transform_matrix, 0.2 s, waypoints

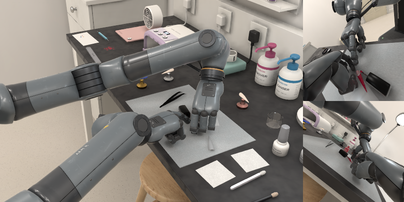R 513 412 0, 24 40 -88, 55 69 47, 0, tips 35 78 94, 30 110 120, 6 40 65, -13 38 59. L 570 476 0, -1 0 -100, -9 100 0, 0, tips 17 -34 107, 25 -58 109, 6 -44 75, -13 -40 67. Camera 690 -276 564, -27 80 -53, 95 32 -1
right matrix: -0.798 0.552 0.241 0.513 0.600 0.692 0.402 0.412 0.056 0.465 -0.883 0.000; gripper: 0.000; thumb: 0.035 0.078 0.094; index: 0.030 0.110 0.120; middle: 0.006 0.040 0.065; ring: -0.013 0.038 0.059
left matrix: -0.996 -0.092 -0.006 0.570 -0.092 0.996 0.000 0.476 0.006 0.000 -1.000 0.000; gripper: 0.000; thumb: 0.017 -0.034 0.107; index: 0.025 -0.058 0.109; middle: 0.006 -0.044 0.075; ring: -0.013 -0.040 0.067

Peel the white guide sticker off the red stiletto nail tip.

right matrix: -0.798 0.552 0.241 0.513 0.600 0.692 0.402 0.412 0.055 0.465 -0.884 0.000; thumb: 0.035 0.077 0.094; index: 0.029 0.110 0.121
left matrix: -0.996 -0.092 -0.005 0.570 -0.092 0.996 -0.001 0.476 0.005 0.000 -1.000 -0.002; gripper: 0.001; thumb: 0.017 -0.034 0.106; middle: 0.006 -0.044 0.074; ring: -0.013 -0.041 0.067
